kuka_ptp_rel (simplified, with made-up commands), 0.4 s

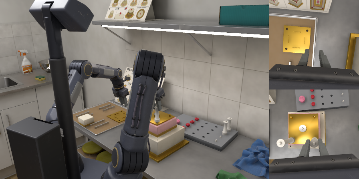R joints -48 15 -25 102 -28 58 50, 460 -129 257, 34 -8 -94, -26 -97 -1, 24. L joints -14 50 -22 60 2 58 -21, 666 196 141, 24 -8 -97, -33 -94 0, 30. Torso joints 531. Base. Camera -573 -590 749, 82 47 -33, 48 -87 -3

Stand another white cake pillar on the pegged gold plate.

R: PTP_REL {A1 0.54, A2 0.85, A3 -0.14, A4 1.24, A5 -0.15, A6 -2.12, A7 0.43}
R: GRIP(0.0)
L: PTP_REL {A1 0.05, A2 0.13, A3 0.02, A4 -0.24, A5 0.02, A6 0.14, A7 0.00}
